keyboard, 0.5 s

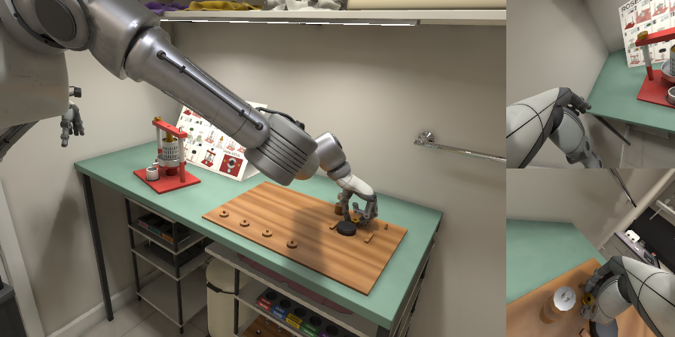R 312 493 833, 0 100 0, 96 1 -28, 22, tips 15 31 135, 26 69 135, 7 69 136, -11 43 71. L -569 338 1029, 0 100 0, 17 0 -99, 104, tips 9 10 133, 25 -112 135, 6 -113 135, -11 -113 131. Base. Camera 1370, 1 38 92, 100 -3 0

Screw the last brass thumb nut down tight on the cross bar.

R> x18 thumb 1 14 -4 index -1 -5 -1 middle -1 -5 -2 ring 0 0 -3
